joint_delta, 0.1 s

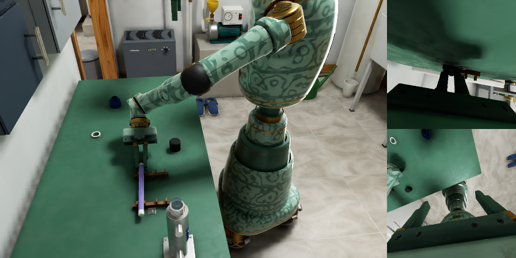R joints 127 16 -100 96 -93 105 -137, 411 -24 379, 0 0 -100, 0 -100 0, 110. L joints 73 32 -109 62 91 -120 5, 488 442 23, -14 80 -58, -98 -18 0, 14. Torso joints 370. Base. Camera 269 1161 732, 5 -79 -61, -100 -7 0

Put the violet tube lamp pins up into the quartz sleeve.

R500500500501500500500500 L515515502529517478517486 B500500500
